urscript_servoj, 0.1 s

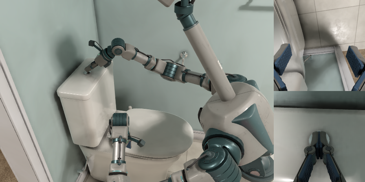R joints 113 20 -44 72 45 -75 -160, 857 -138 823, 77 22 -60, 27 -96 -1, 0. L joints 86 26 -53 110 62 -115 67, 539 103 549, -1 0 -100, 0 100 0, 96. Torso joints 10. Base. Camera 162 719 1411, 36 -74 -57, -91 -42 -3
servoj([1.9684, 0.3576, -0.7754, 1.2556, 0.7801, -1.3093, -2.7971]) # right
rq_move(255) # right
servoj([1.4932, 0.4557, -0.9332, 1.9262, 1.0815, -2.0141, 1.1678]) # left
rq_move(0) # left
set_torso([0.010])
set_base([0.000, 0.000, 0.0000])

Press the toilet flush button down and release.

servoj([2.0371, 0.3461, -0.7650, 1.2314, 0.8094, -1.3716, -2.8076]) # right
rq_move(149) # right
servoj([1.4917, 0.4567, -0.9332, 1.9298, 1.0815, -2.0142, 1.1696]) # left
